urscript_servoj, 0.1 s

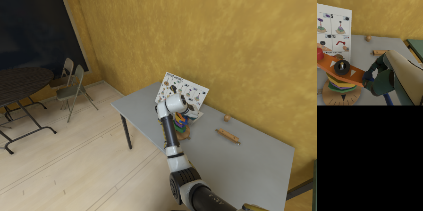R joints 34 -5 88 -44 -98 84, 554 -310 225, 35 -2 -94, -1 -100 2, 8, tips 17 31 124, 15 63 124, 7 45 62, -10 43 55, -22 42 51. Torso joints 387. Base. Camera 83 -23 721, 76 -19 -62, -24 -97 0
servoj([0.5864, -0.0817, 1.5405, -0.7618, -1.7184, 1.4579])
rq_move(234)
set_thumb([0.017, 0.031, 0.124])
set_index([0.015, 0.063, 0.124])
set_middle([0.007, 0.045, 0.062])
set_ring([-0.010, 0.043, 0.055])
set_little([-0.022, 0.042, 0.051])
set_torso([0.387])
set_base([0.000, 0.000, 0.0000])

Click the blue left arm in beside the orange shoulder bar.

servoj([0.5911, -0.0832, 1.5403, -0.7649, -1.7232, 1.4548])
rq_move(255)
set_thumb([0.019, 0.064, 0.109])
set_index([0.021, 0.033, 0.110])
set_middle([0.007, 0.045, 0.063])
set_ring([-0.010, 0.043, 0.056])
set_base([0.000, 0.000, 0.0003])
